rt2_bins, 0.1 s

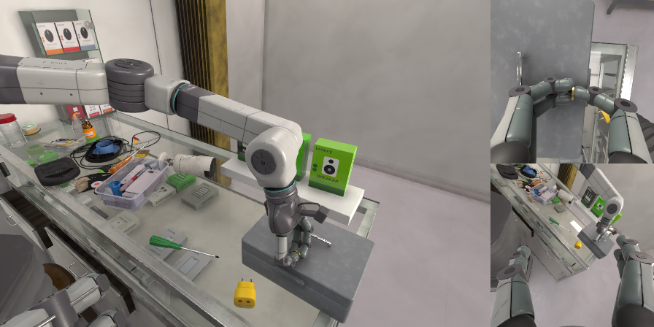R 369 -221 365, 24 83 -51, 91 -1 42, 126, tips 0 -75 146, 12 74 147, -12 74 147. L 672 28 87, 22 -22 -95, -70 -71 0, 0, tips 0 8 128, 12 -6 130, -12 -6 130. Camera 504 -313 539, 15 84 -52, 98 -17 0

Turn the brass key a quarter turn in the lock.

0 128 128 128 128 128 128 0 128 128 128 128 128 128 128 128 128 128 128 128 128 128 139 255 128 128 128 128 128 128 128 128 128
